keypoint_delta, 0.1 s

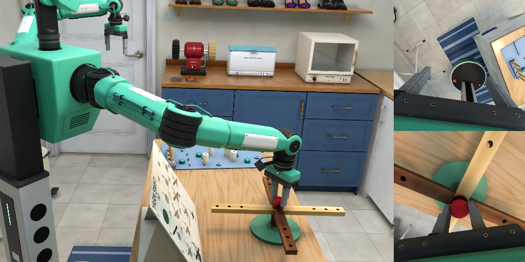R 294 698 1173, 0 100 0, -58 0 82, 34. L -378 387 2017, 0 100 0, 80 0 -60, 110. Base. Camera 818, 1 37 93, 100 -4 0

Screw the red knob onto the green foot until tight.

R499499500509500485492500512 L500500500 B500500500
